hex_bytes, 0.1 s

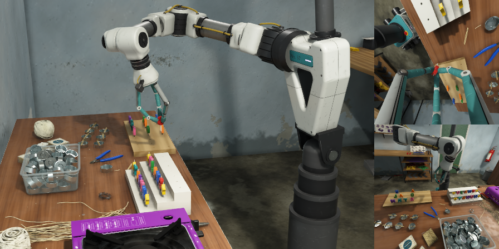R -92 493 1549, 24 94 25, -77 2 64, 5, tips 0 -14 199, 6 3 198, -6 3 198. Base. Camera 647, 0 31 95, 100 0 0

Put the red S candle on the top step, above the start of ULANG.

8BE78C7C07827F9691FFF800800800800800800800800800800800800
